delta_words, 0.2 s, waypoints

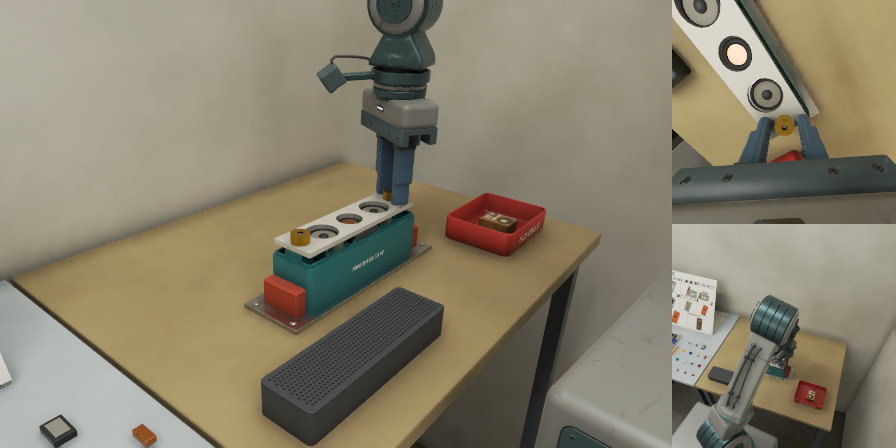R 78 248 666, 0 100 0, -38 0 92, 31. Camera 1138, 1 41 91, 100 -2 0

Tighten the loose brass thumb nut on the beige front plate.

R away 1 ccw 30 close 1
